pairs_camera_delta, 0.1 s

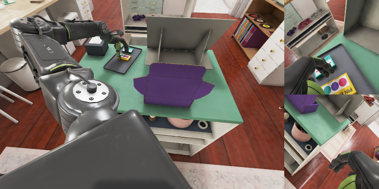R 520 200 248, 0 62 78, -14 -78 62, 66, tips 15 6 124, 24 88 126, 6 87 125, -10 40 66, -22 39 60. L -121 -259 785, 16 67 73, -38 72 -58, 72, tips 15 -3 124, 24 -90 125, 7 -90 125, -10 -40 66, -22 -39 59. Base. Head 58 52. Camera 1231, 0 -61 -79

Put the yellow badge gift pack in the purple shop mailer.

R: position x=+0 y=+0 z=+0 rotation rx=+0.1 ry=+0.0 rz=+0.0 grip=-1 thumb thumb_x=+0 thumb_y=-1 thumb_z=+0 index index_x=+0 index_y=+0 index_z=+0 middle middle_x=+0 middle_y=+0 middle_z=+0 ring ring_x=+0 ring_y=+0 ring_z=+0 little little_x=+0 little_y=+0 little_z=+0 | L: position x=+0 y=+11 z=+14 rotation rx=+0.1 ry=-0.1 rz=+0.0 grip=+1 thumb thumb_x=+0 thumb_y=+0 thumb_z=+0 index index_x=+0 index_y=-1 index_z=+0 middle middle_x=+0 middle_y=-1 middle_z=+0 ring ring_x=+0 ring_y=+0 ring_z=+0 little little_x=+0 little_y=+0 little_z=+0 | base forward=+0 left=+0 turn_left=+0.0
